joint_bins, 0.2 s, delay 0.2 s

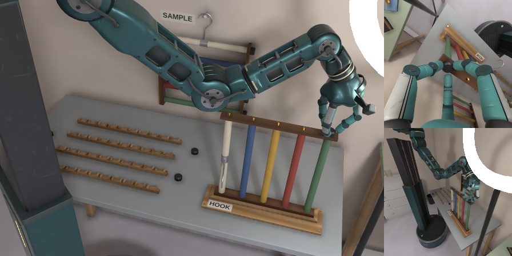R joints 30 39 82 -9 -82 -168, 551 -291 1072, 0 0 -100, -73 69 0, 24, tips 0 -19 153, 18 10 152, -18 10 152. Torso joints 806. Base. Camera -232 -743 1759, 46 61 -64, 81 -59 2

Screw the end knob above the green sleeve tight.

121 133 117 91 118 182 7 128 131 127 125 126 126 131 126 126 128 128 128 128
